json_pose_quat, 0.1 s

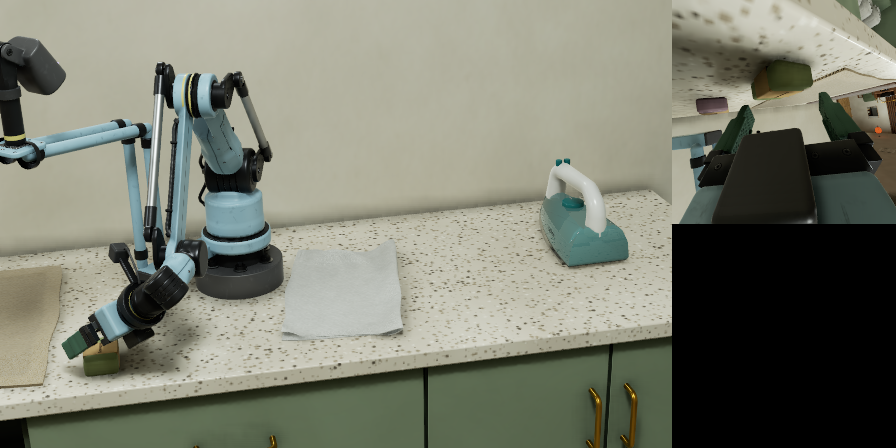R 9 -349 52, -80 7 -60, -9 -100 0, 94. Camera 1200 -1375 844, -54 75 -38, 82 57 -4
{"arm": {"position": [0.009, -0.349, 0.052], "rotation": [0.018, -0.893, 0.040, 0.448], "gripper": 0.094}}

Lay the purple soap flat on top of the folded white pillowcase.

{"arm": {"position": [0.005, -0.349, 0.036], "rotation": [0.016, -0.887, 0.031, 0.460]}}
